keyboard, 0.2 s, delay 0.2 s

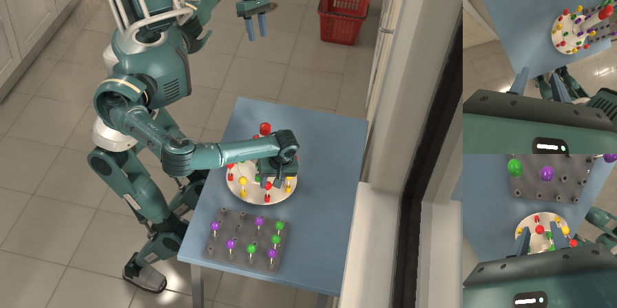R 145 1414 1236, -12 98 15, -99 -10 -13, 40. L 109 1223 1723, 18 91 -38, -72 -15 -68, 44. Base. Camera 1577, 1 72 69, 100 -2 0

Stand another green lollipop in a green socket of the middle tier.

R> d10 f13 s28 i1 q7 j1
